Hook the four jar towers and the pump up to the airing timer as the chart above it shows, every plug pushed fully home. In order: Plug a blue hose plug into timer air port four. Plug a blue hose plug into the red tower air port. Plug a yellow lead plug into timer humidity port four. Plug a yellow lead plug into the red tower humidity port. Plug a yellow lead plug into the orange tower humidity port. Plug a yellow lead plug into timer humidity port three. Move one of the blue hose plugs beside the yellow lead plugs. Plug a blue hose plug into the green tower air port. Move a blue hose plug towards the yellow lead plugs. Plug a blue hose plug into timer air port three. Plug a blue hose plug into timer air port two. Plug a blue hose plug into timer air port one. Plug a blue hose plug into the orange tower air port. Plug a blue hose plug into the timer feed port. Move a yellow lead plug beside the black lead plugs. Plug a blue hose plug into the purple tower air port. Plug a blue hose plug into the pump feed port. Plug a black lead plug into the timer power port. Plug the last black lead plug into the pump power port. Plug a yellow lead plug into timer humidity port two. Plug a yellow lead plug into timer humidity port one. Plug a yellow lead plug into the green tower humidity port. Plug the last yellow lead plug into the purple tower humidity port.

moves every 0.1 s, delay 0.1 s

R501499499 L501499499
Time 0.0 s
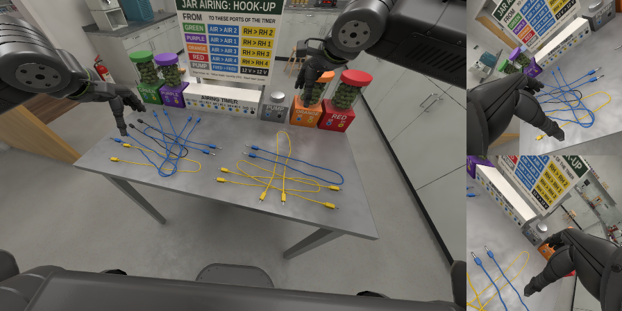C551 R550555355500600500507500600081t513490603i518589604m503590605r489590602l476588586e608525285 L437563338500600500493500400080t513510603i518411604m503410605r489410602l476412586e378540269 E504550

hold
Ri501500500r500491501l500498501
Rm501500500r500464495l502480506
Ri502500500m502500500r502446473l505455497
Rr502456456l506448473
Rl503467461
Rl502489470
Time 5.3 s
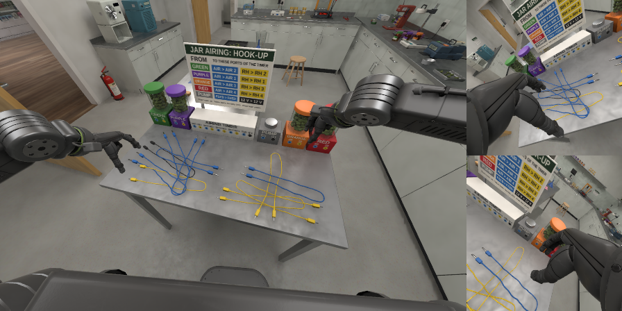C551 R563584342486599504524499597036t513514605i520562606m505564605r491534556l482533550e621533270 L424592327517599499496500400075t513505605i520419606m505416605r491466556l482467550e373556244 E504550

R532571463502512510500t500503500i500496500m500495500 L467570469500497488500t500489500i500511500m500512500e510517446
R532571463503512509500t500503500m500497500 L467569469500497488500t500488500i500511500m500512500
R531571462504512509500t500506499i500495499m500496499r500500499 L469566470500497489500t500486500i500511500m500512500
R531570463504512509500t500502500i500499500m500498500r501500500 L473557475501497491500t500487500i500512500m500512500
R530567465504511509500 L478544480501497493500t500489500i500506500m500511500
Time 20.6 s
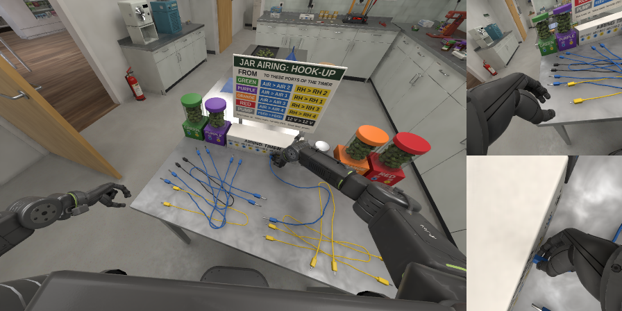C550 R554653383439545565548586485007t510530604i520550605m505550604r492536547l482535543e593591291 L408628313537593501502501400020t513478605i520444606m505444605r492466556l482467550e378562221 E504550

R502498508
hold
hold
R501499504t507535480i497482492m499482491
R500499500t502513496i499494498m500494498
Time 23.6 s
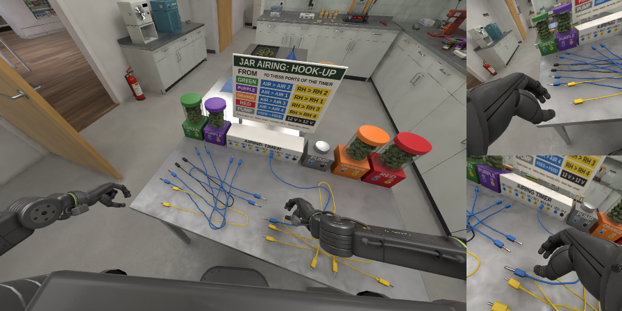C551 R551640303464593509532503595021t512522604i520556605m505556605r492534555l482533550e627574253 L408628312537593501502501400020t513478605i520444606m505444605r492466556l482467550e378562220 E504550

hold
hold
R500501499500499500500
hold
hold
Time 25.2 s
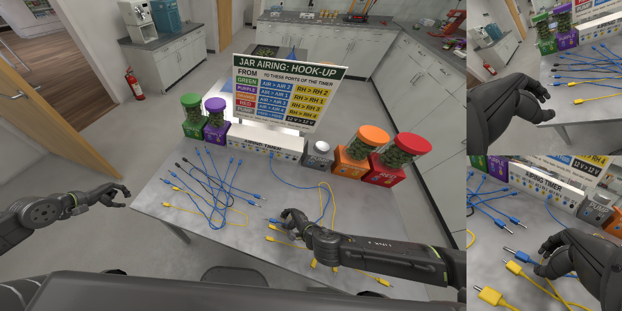C551 R552658302464593510526500597022t512522604i520557605m505556605r492534555l482533550e624581253 L408628312537593501502501400020t513478605i520444606m505444605r492466556l482467550e378562220 E504550

R497506498m500506500
R498502495
R498502493m500505501
Rm500505501
R499501495
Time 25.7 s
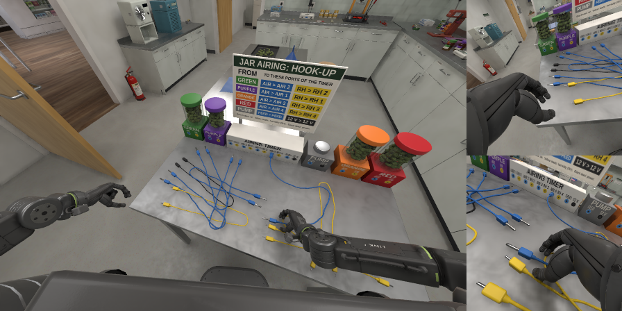C551 R551660301464593510526499597033t512517604i520562605m505563604r492534555l482533550e623584253 L408629312537593501502501400020t513478605i520444606m505444605r492466556l482467550e378562220 E504550

R501496496m500502502
R503490496t501503500i500497500m500500501
R504481498t501505500i500495500m500496501e507485498
R503473500i500495500m500494500
R499469503t500504500i500496500m500494500
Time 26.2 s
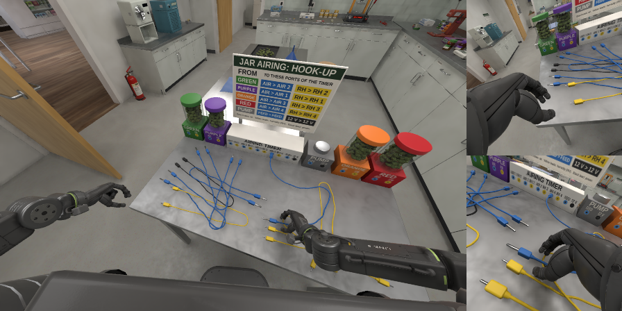C551 R551657300464593510526500597029t513520604i520559605m505563606r492534555l482533550e624582252 L408629312537593501502501400020t513478605i520444606m505444605r492466556l482467550e378562220 E504550

R495469504t500499500i500499500m500499499
R493474504t500507498i500496499m500496498
R494481503t500501500i500499500m500497500
R497489501t500507498i500496499m500496499
Rt501514496i499493498m500493498r500500498l500500498
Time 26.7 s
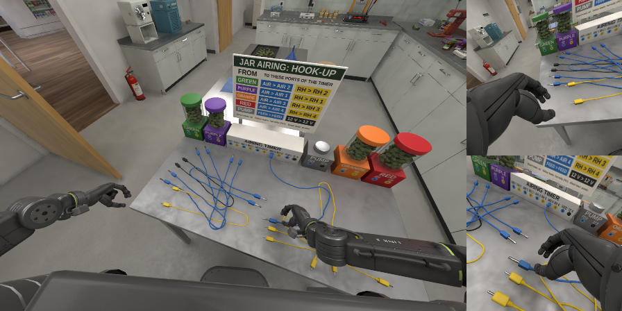C551 R550647302464593510526500597019t513524604i520555605m505557605r492534555l482533550e626578253 L408629312537593501502501400020t513478605i520444606m505444605r492466556l482467550e378562220 E504550

Rt500498501i500501501m500500501r500500501l500500501
Ri500504501r500500501l500500501
Rl500500501
Rm500501500
R499501500
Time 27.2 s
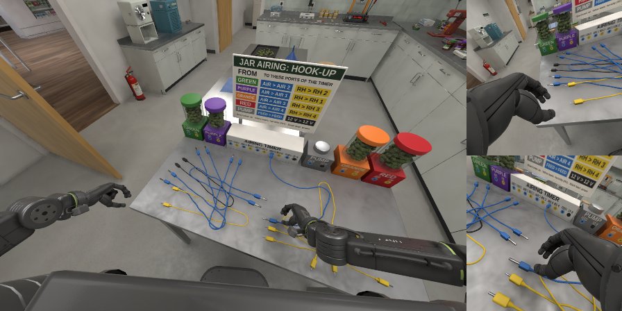C551 R549646302464593510526500597020t513524604i520556605m505556606r492534556l482533550e626577253 L408629312537593501502501400020t513478605i520444606m505444605r492466556l482467550e378562220 E504550

R495510501
R491521502
R488530502
R487533502
R487530502e486522513
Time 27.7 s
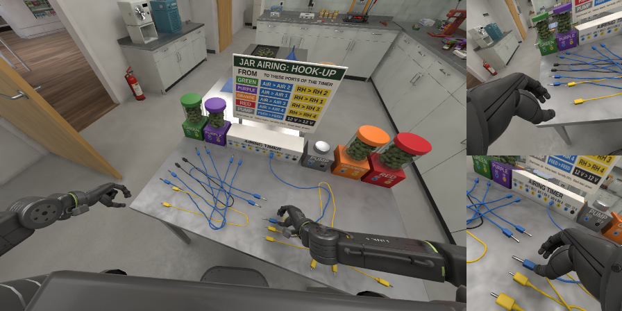C551 R547652303464593510526500597020t513523605i520556605m505556605r492534556l482533550e624581255 L408629312537593501502501400020t513478605i520444606m505444605r492466556l482467550e378562220 E504550

R489526502t500504500i500497500m500497500
R493518501t500506500i500495500m500495500
Rm500495500
Rt500505500i500495500m500495500
Rt500500499i500495500m500501500
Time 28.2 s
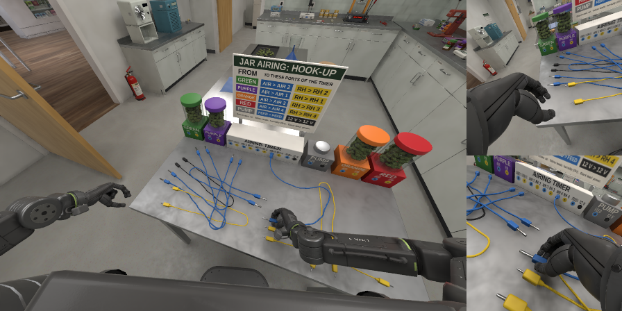C551 R543660304464593510526500597012t513527605i520552605m505552605r492534556l482533550e619588258 L408628312537593501502501400020t513478605i520444606m505444605r492466556l482467550e378562220 E504550

Rt500506498i500497499m500498499
Rt501518494i499493497m499493497r500500498l500500498
Rt503528488i498489495m499488495l501500498
Rt504529486i498487494m499487494r500500497
Ri497486494m499486494l501501498
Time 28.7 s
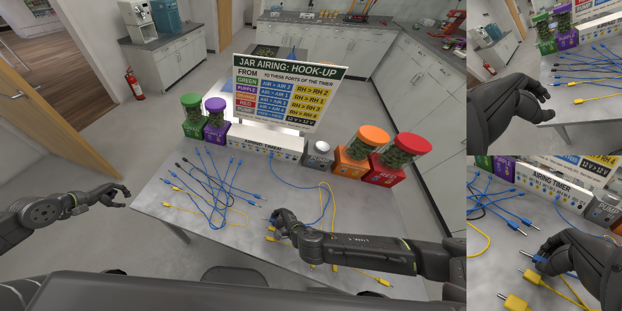C551 R543660304464593510526500597009t513530604i520551605m505551604r492534554l482533549e619588259 L408628312537593501502501400020t513478605i520444606m505444605r492466556l482467550e378562220 E504550

Rt504527487r500500498
Rr500500498l500500498
R501499499i498485494r500500498l500500498
R501488499
R504473499500501500500t503527487r500500498l500500498
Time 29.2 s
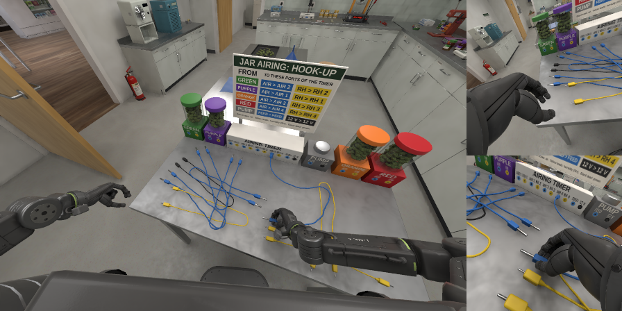C551 R543660304464593510526500597008t513530604i519551605m504550604r492534551l482533546e619588259 L408628312537593501502501400020t513478605i520444606m505444605r492466556l482467550e378562220 E504550

R512453501500503501500t502524489i499487495m500489495r500500498
R525440503500506501500t501519492i500489496m500491496l500501498
R544440505499513501500t502522490i499488495m500490495r499501498
R562449508498521501500t502524489i498487495m500488494
R577467510497529501500t503527487i497486495m500487494l500501499
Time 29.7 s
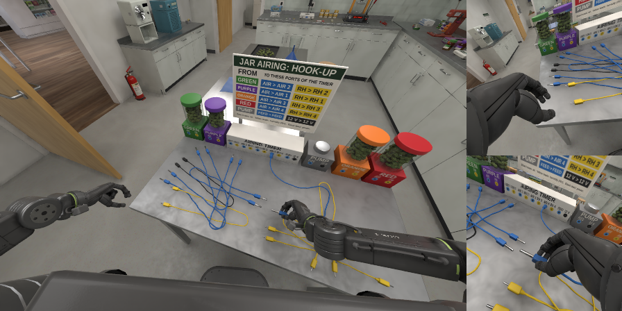C551 R552641305464593512534501594009t513530604i520551605m505550605r492534548l482534543e625578254 L408628312537593501502501400020t513478605i520444606m505444605r492466556l482467550e378562220 E504550

R585483512496535502500r500501499
R590495513496538503500i498485494
R592501513496540503500r500501499
R593503513497541503500
R593504513497541503500
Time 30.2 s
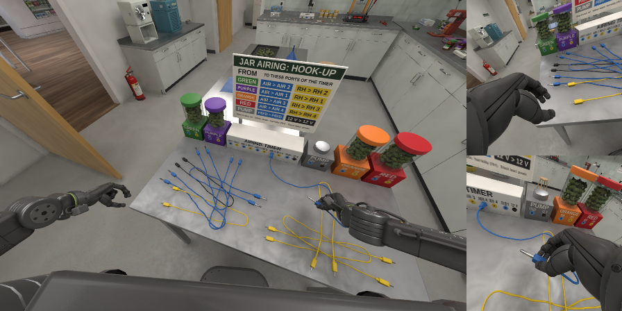C551 R585636310469592523573507568008t513530604i519551605m505550605r492536547l482535543e631561240 L408628312537593501502501400020t513478605i520444606m505444605r492466556l482467550e378562220 E504550

R592504513498541504500
R592504513498541504500
R592503513499541504500
R592504513499541505500
R592504514500541505500
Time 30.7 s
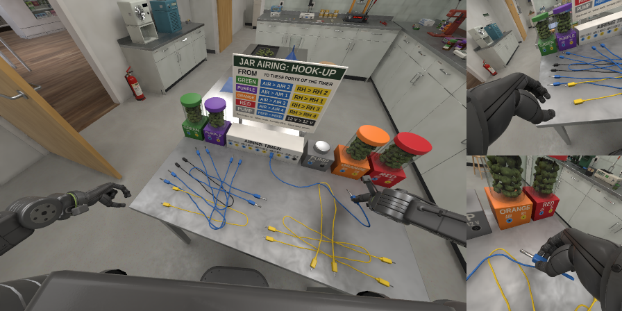C551 R622638316480592534597514519008t513530604i519551605m505550605r492536547l482535542e632556236 L408628312537593501502501400020t513478605i520444606m505444605r492466556l482467550e378562220 E504550

R589508514500540505500
R579521517500535504500e496519532
R565535520501528503500e492527541
R545537526501518501500
R529531528
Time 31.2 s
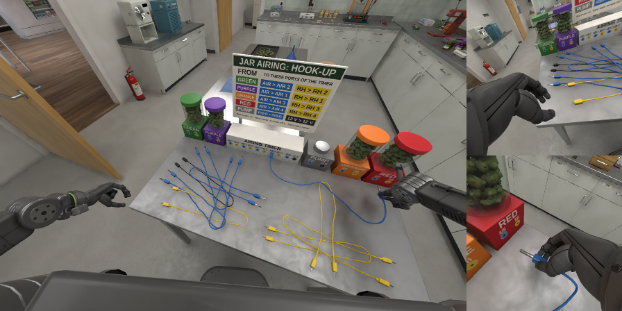C551 R653645323491591541594522473008t513530604i519551605m505550605r492536547l482535542e631561245 L408628312537593501502501400020t513478605i520444606m505444605r492466556l482467550e377562220 E504550

R514520522
hold
hold
Rt501523490i499487495m499488494
R500500499500500499500t500518493i499490496m499491496
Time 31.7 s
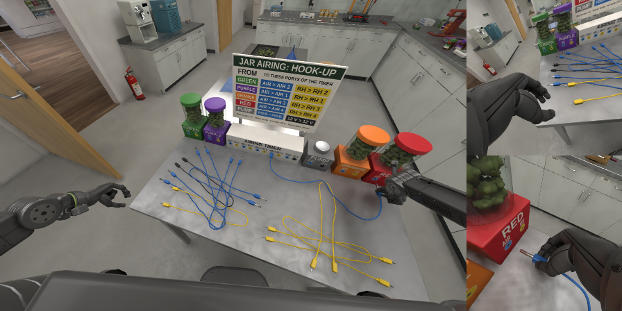C551 R659652329494591542592521468008t513530604i519551605m505550605r492536547l482535542e627569255 L408628312537593501502501400020t513478605i520444606m505444605r492466556l482467550e378562219 E504550

hold
hold
Rt501519492
hold
hold
R501498504499499500500
